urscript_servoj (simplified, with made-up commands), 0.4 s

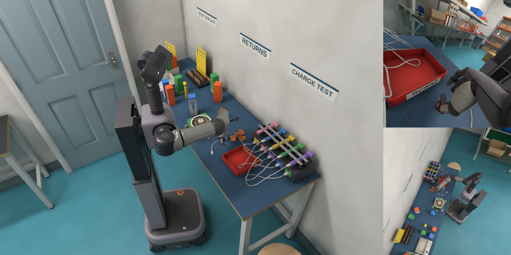R joints 85 -14 63 64 99 110 42, 417 54 59, 32 -32 -89, -71 -70 0, 13, tips 14 21 90, 14 58 91, 6 36 62, -9 34 55. Torso joints 772. Base. Camera 165 -1030 1260, 3 73 -69, 99 -12 -9
servoj([1.4921, -0.2463, 1.0984, 1.1111, 1.7206, 1.9120, 0.7263])
rq_move(212)
set_thumb([0.014, 0.021, 0.090])
set_index([0.014, 0.058, 0.091])
set_middle([0.006, 0.036, 0.062])
set_ring([-0.009, 0.034, 0.055])
set_torso([0.772])
set_base([0.000, 0.000, 0.0000])

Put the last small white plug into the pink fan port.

servoj([1.4413, -0.2156, 1.1379, 1.0827, 1.9316, 1.8665, 1.0339])
